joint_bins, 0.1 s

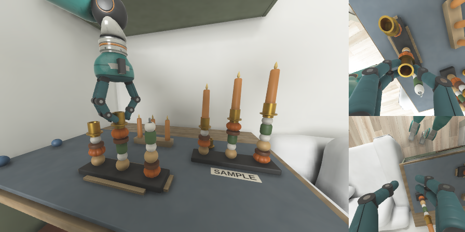R joints 127 56 -78 110 -63 91 150, 391 -70 294, 1 -1 -100, -36 93 -1, 34, tips 0 -26 146, 12 25 147, -12 25 147. L joints 56 129 -43 138 -65 68 34, 277 383 188, 0 0 -100, 100 4 0, 19, tips 0 19 145, 12 -20 147, -12 -16 146. Torso joints 449. Base. Head 46 11. Camera 170 67 246, 68 70 -19, 72 -70 0

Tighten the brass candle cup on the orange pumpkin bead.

128 128 128 128 128 128 128 69 128 128 128 128 128 128 128 128 128 135 126 123 128 127 132 88 9 128 127 127 128 129 128 128 129 128 128 128 128 128 128 128
